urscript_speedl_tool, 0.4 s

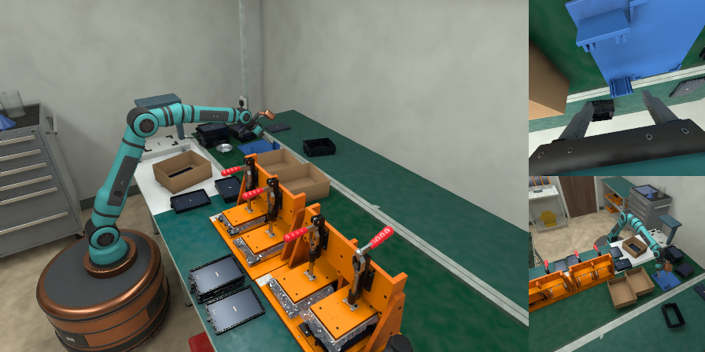R -8 843 1766, 55 77 32, -51 0 86, 85. Base. Camera 967, -1 54 84, 100 1 0

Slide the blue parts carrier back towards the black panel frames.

speedl(in_tool([-0.002, 0.007, 0.013, 0.00, 0.00, 0.00]), a=5)
rq_move(57)
set_base([0.000, 0.000, 0.000])
